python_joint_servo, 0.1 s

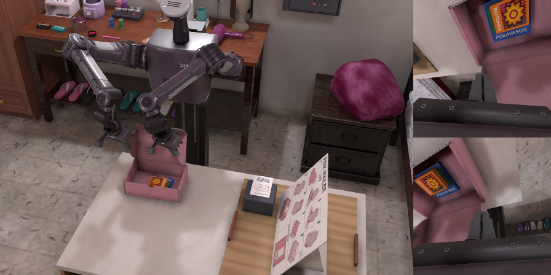R joints 125 31 -128 97 -65 49 -8, 451 -139 164, -32 21 -92, -34 -94 -10, 2. L joints 128 -5 -135 84 -72 57 -43, 449 65 165, -29 26 -92, -41 -91 -12, 2. Torso joints 729. Base. Camera 1872 487 1450, -76 -16 -63, -21 98 1
right.servo_j([2.181, 0.533, -2.240, 1.686, -1.135, 0.862, -0.146])
right.gripper.move(0.002)
left.servo_j([2.242, -0.079, -2.353, 1.473, -1.256, 0.996, -0.753])
left.gripper.move(0.002)
torso.move(0.729)
base.move(0.000, 0.000, 0.000)

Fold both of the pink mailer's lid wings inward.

right.servo_j([2.222, 0.260, -2.313, 1.589, -1.171, 0.944, -0.410])
right.gripper.move(0.000)
left.servo_j([2.181, 0.200, -2.260, 1.532, -1.252, 0.931, -0.492])
left.gripper.move(0.000)
